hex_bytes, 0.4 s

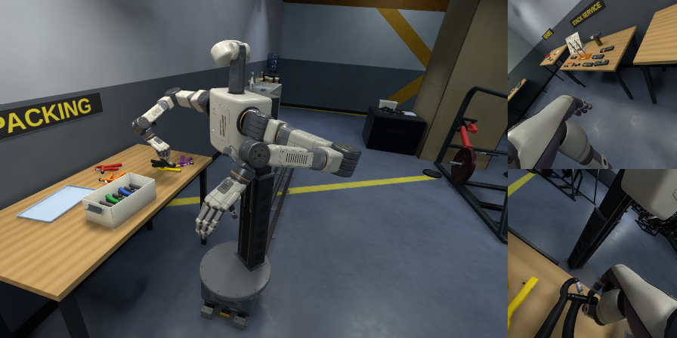R -457 624 1323, -1 99 10, 98 3 -21, 5, tips 16 32 125, 16 59 126, 6 44 67, -10 42 60, -22 41 54. L -68 464 590, 0 100 -1, 76 0 65, 96, tips 15 12 123, 21 -106 124, 4 -106 125, -13 -107 122, -28 -104 102. Base. Camera 767, 3 44 90, 100 -7 0

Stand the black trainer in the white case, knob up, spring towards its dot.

45178E55581E6B384FFFF800800800800800800800800800800800800800800800800800800800800800000800800800800800800800800800800800800800800800800800800
